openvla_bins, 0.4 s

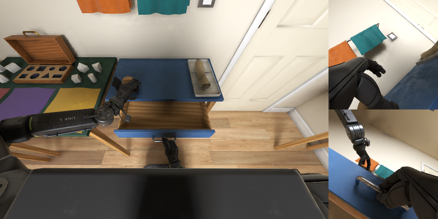R 3 163 592, -31 -72 63, -5 -65 -76, 0, tips 14 38 102, 20 44 105, 4 34 101, -9 36 47, -18 35 43. L -140 -98 558, 33 -25 91, -28 90 34, 66, tips 12 0 104, 20 -78 106, 5 -79 105, -8 -34 55, -18 -32 50. Base. Head 0 58. Camera 1313, 0 -53 -85

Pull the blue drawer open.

128 134 124 128 128 128 0 128 128 128 128 128 128 128 128 128 128 128 128 128 128 128 128 128 128 128 128 128 208 128 128 128 128 128 128 128 128 128 128 128 128 128 128 128 128 128 128 128 128
